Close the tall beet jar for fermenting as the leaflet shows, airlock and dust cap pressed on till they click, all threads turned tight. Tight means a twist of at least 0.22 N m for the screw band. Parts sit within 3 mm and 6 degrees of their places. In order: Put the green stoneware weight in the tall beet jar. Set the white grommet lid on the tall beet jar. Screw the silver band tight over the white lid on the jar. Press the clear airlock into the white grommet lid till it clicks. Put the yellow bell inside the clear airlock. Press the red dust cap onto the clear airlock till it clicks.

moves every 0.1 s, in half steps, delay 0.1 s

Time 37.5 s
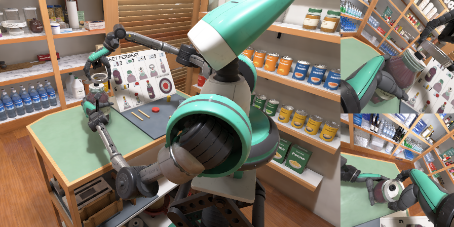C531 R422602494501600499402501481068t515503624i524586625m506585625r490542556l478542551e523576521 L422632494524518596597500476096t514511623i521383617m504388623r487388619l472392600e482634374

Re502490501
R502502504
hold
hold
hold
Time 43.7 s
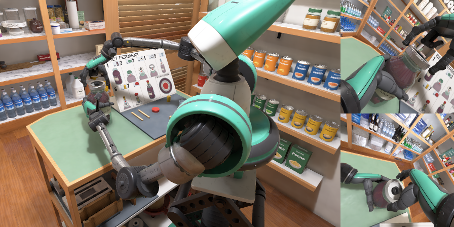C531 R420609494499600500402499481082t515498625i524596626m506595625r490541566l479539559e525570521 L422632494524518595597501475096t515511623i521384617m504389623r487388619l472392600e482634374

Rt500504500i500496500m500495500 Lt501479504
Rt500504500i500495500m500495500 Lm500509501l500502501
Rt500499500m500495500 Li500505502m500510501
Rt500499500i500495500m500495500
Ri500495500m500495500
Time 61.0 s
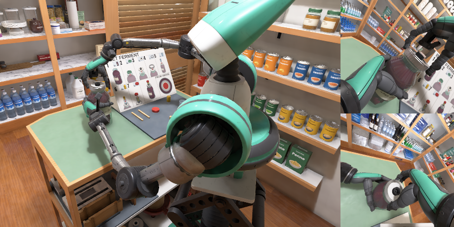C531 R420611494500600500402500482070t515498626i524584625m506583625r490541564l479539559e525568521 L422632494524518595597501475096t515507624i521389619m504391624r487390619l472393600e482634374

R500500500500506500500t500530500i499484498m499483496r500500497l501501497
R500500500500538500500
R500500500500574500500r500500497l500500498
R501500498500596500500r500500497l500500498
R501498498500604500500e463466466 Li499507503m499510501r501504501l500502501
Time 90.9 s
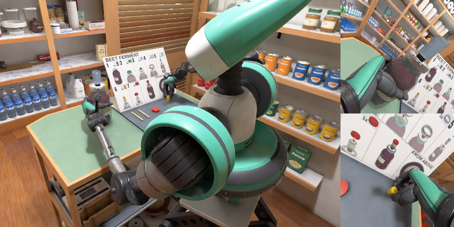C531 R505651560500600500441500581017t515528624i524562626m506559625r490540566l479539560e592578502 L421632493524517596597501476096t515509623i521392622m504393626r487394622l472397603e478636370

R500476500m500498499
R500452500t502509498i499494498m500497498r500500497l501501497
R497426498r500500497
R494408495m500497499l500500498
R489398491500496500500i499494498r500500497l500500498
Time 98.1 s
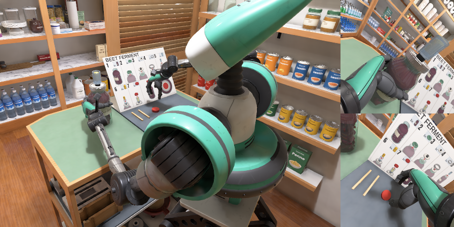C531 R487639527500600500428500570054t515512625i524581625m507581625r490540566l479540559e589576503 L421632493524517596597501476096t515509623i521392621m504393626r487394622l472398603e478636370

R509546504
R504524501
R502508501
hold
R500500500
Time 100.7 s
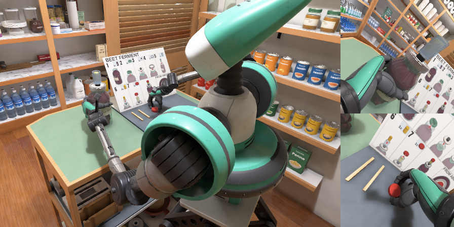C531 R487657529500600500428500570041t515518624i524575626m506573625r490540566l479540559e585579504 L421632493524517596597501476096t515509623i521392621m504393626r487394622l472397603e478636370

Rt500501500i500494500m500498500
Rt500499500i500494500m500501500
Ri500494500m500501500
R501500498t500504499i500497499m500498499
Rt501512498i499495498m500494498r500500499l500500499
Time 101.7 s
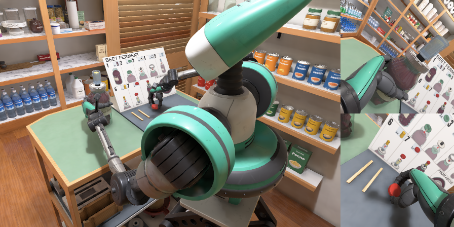C531 R487650529500600500428500570036t515520624i524572625m506571625r490540562l479540556e586578504 L421632493524517596597501476096t515509623i521392621m504393626r487394622l472397603e478636370

R491398496500498500500t502517497r500500497l500500498e511474499
R488394493r500500497l500500498
R482392491500496500500
R477396487r500501497l500501498
R469396484498498499500
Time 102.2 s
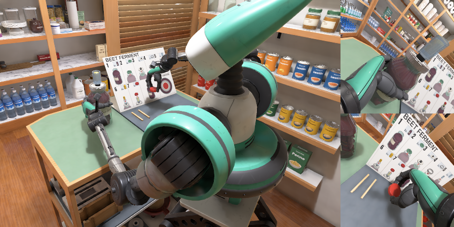C531 R483620527500600501427499568036t515520624i524571625m506570625r490541558l479540553e587571503 L421632493524517596597501476096t515509623i521392621m504393626r487394622l472397603e478636370

R462400481498498499500
R451406475500496500500r499501499l500501499
R443414469e440452497
R432424463500498500500e432454493
R423434459500496500500i498491498r500502499e423458489
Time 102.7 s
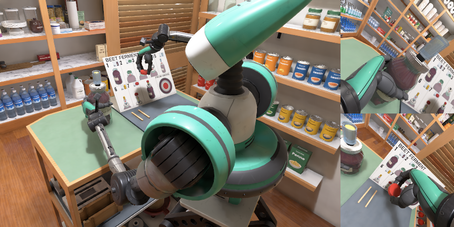C531 R469596520500600500425500567036t515520624i524571625m506570625r490542556l478542551e573561503 L421632493524517596597501476096t515509623i521392621m504393626r487394622l472397603e478636370

R417452454
R412460453500498500500
R409470451500498500500
R406476451502496501500
R405480450
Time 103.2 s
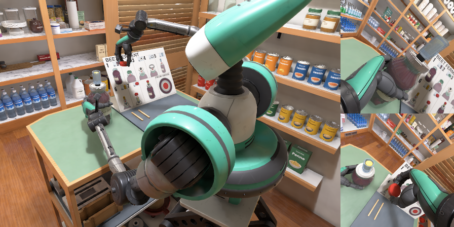C531 R445586507501600500423501564036t515520624i523571625m506570625r490543556l478542551e548553497 L421632493524517596597501476096t515509623i521392621m504393626r487394622l472397603e478636370

R408480450
R415484453500498503500
R425492460
R443508472
R463520482
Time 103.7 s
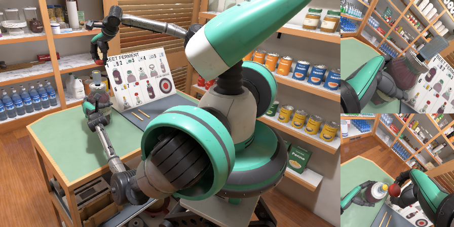C531 R425583496500600500422500563036t515520624i523571625m506570625r490543556l478542551e530551486 L421632493524517596597501476096t515509623i521392621m504393626r487394622l472397603e478636370

R485516493
hold
hold
hold
hold
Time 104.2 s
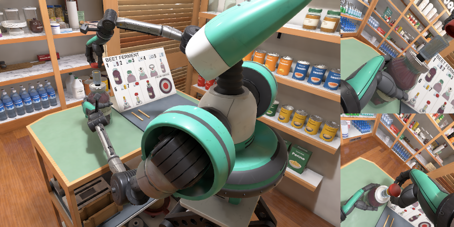C531 R422586494500600500423500563036t515520624i523571625m506570625r490543556l478542551e526553483 L421632493524517596597501476096t515509623i521392621m504393626r487394622l472397603e478636370

R499512502t500517496
R498524503
R500528503
R502522501
R502518501
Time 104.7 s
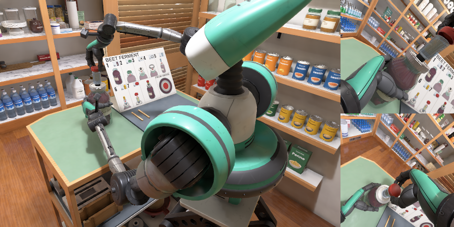C531 R422591495500600500423500563036t515520624i523571625m506570625r490543556l478542551e526554485 L421632493524517596597501476096t515509623i521392621m504393626r487394622l472397603e478636370

R500514500
R500508500
hold
hold
Rt502521495i499489498m500490497
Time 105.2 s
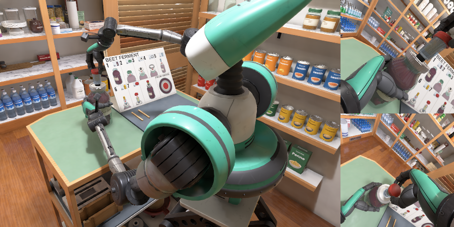C531 R422593495500600500423500563036t514520624i523571625m506570625r490543556l478542551e526555485 L421632493524517596597501476096t515509623i521392621m504393626r487394622l472397603e478636370

R500500503t503531491i499484496m500486495
R500508503t503532490m500485495
R502516501t503533490i498483496m500484495
R502518501
R500522500
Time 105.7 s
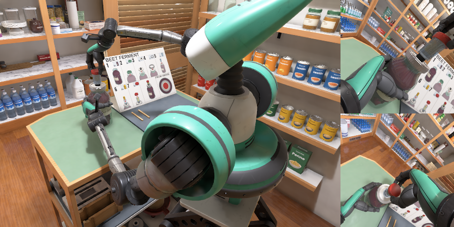C531 R422594495499600500423499563034t515520624i525570625m507569625r490543556l478542551e526556485 L421632493524517596597501476096t515509623i521392621m504393626r487394622l472397603e478636370

hold
hold
R502512501
R502506501
R500498500
R500492500t504534489i497483495
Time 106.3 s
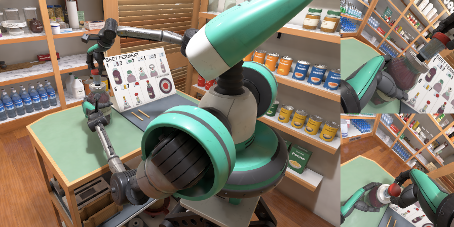C531 R422594495499600500423499563035t515520624i524570625m507569625r490543556l478542551e526556485 L421632493524517596597501476096t515509623i521392621m504393626r487394622l472397603e478636370

hold
Rt503527493i498487497m499488496
R502494501t503528492
Rt503531491i498485496m499486495
Rt503525493i498488497m500489496 Lt500483503i499506502m500512501r501507502
R502496501t501509499i499496499m500496499 Lt500494502i500502501m500504501r500502501
R502498501t500499500i500501500m500501500 Lt500501500i500499500m500499500r500499500e491498496
Rt500499500i500501500m500501500e500492497 L502500501t500501500i500499499m500499499r500499499l500498499
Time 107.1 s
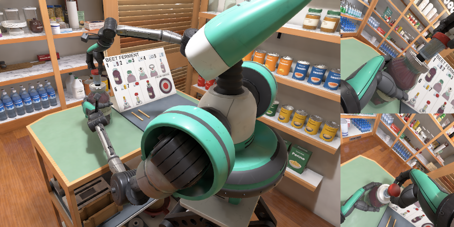C531 R422593495500600500423500563036t515519625i524571626m506570625r490543556l478542551e526555485 L421632493524517596597500476096t514511623i521391621m504392626r487393622l472397603e478636370

R502494501t500498500i500502500m500502500 Lt500501500i500498499m500498499r500498499l500497498e488496493
R500474500t500498500i500502500m500502500 Li500498498m500498498r500498498l500497498
R502452497t500496500i500506500m500506500r500499501l500499501 L500498497t500504499i500493496m500495497r500496497l500494496e487498490
R514434488t500492500i500510500m500511500r500500503l500500503 L496496482t500512494i500486490m500490493r500490493l499488491e484502478
R531428476t500488500i499514500m500515500r500499504l500499504 L491492466t503519488i500485490m500490492r500488492l498484486e487506465
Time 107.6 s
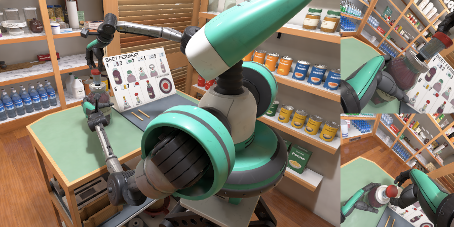C531 R422586494500600500423500563045t515515625i524576626m506575625r490543556l478541552e527551483 L421632493524517595597500475096t514516622i521386618m504388623r487389619l473393600e475636367

R553444457t500488500i499514500m500515500r500498507l501497504 L489490446t503519486i500488491m500485487r500482486l497485485e488512450
R570468445l501498505 L485486431t500512489i500493495
R569486447r500500503 L480486417m500491493r500492493
R556490457r500500502 L478484413m500496497r500497498
R531498476r500500502l500500502 L480486421
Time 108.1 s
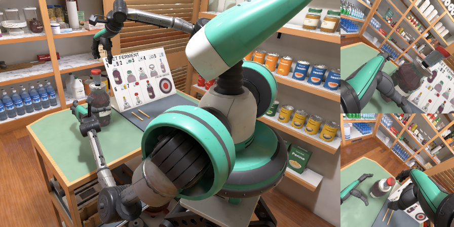C531 R437576483499600501423499563075t515502625i524592626m506592625r490541564l479539558e539545489 L417629476524518596597500476096t515536607i521371607m504371609r487370605l470377586e471639350

R510500490 L483488437
L491494466
Rr500499501
hold
L500498500
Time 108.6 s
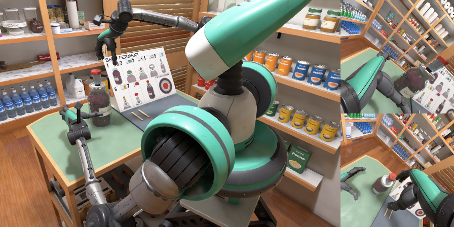C531 R439575480500600500423499563075t515502625i524592626m506592625r490541566l478539560e539545489 L414627465524517595597500475096t515536607i521370607m504370608r487369605l470377585e469639343

hold
hold
R500500497 L500500500
R500500497
hold
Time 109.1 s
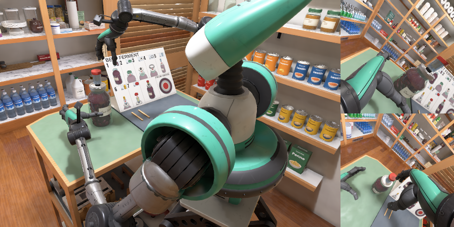C531 R439575480500600500423500563075t515502625i524592626m506592625r490540566l478539560e539545489 L414627465524518595597500475096t515536607i521370607m504370608r487369605l470377585e469639342

hold
hold
hold
hold
hold
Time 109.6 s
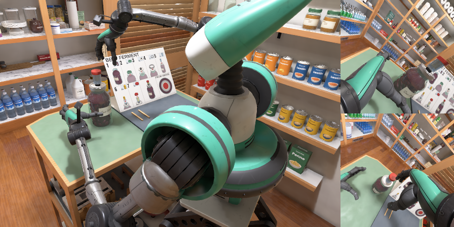C531 R439575480500600500423500563075t515502625i524592626m506592625r490540566l478539560e539545489 L414627465524517595597500475096t515536607i521370607m504370608r487369605l470377585e469639342

hold
hold
hold
hold
hold
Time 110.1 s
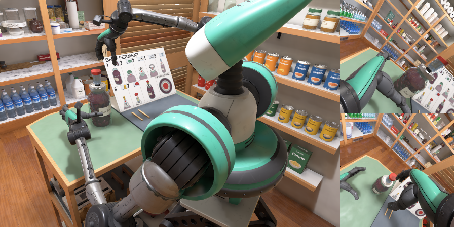C531 R439575480500600500423500563075t515502625i524592626m506592625r490540566l478539560e539545489 L414627465524517595597500475096t515536607i521370607m504370608r487369605l470377585e469639342

done
